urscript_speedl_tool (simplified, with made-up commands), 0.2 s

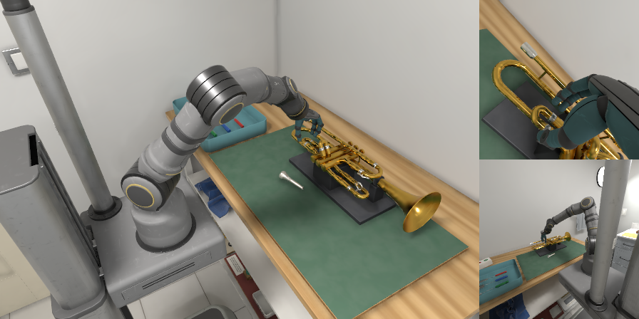R 159 596 890, -3 100 4, 87 0 49, 40, tips 13 13 105, 20 66 106, 5 66 105. Base. Camera 747, -5 60 80, 100 8 0

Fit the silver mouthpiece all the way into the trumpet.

speedl(in_tool([-0.048, -0.203, 0.044, 0.02, 0.07, -0.16]), a=5)
rq_move(118)
set_thumb([-0.005, 0.001, 0.000])
set_index([0.000, 0.000, 0.000])
set_middle([0.000, 0.000, 0.000])
set_base([0.000, 0.000, 0.00])
